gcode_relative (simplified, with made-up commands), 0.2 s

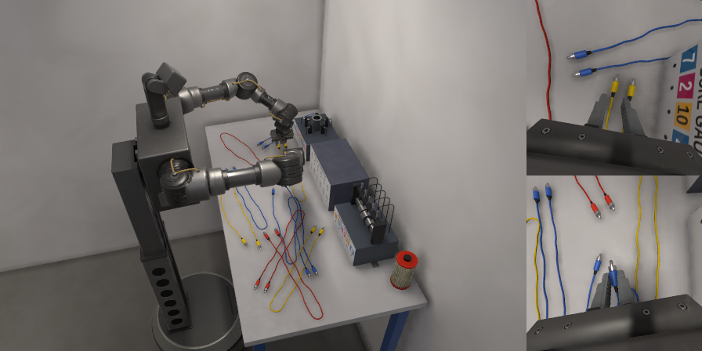R 527 42 79, -8 44 -89, 98 19 0, 13. L 597 368 62, 2 45 -89, 100 -4 0, 26. Base. Camera 145 -1315 1413, 15 72 -67, 97 -24 -4

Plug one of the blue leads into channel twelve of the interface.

T1 G91 G1 X7.8 Y-9.0 Z23.2 A0.0 B-0.1 C-8.0 S0.5
